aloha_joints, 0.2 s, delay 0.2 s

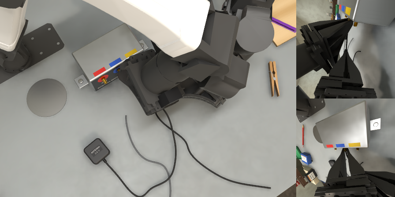R joints 42 26 98 82 99 48, 230 -138 46, -22 -41 -89, 1 91 -42, 8. L joints 43 29 134 -54 54 75, 296 -105 47, 16 -95 -27, 2 27 -96, 0. Camera 459 -214 647, -26 14 -96, 54 84 -2
[0.754, 0.503, 2.347, -0.947, 0.949, 1.308, 0.00, 0.738, 0.448, 1.718, 1.433, 1.730, 0.836, 0.11]

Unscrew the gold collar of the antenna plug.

[0.753, 0.503, 2.347, -0.947, 0.949, 1.308, 0.00, 0.645, 0.297, 1.861, 1.269, 1.578, 0.674, 0.00]
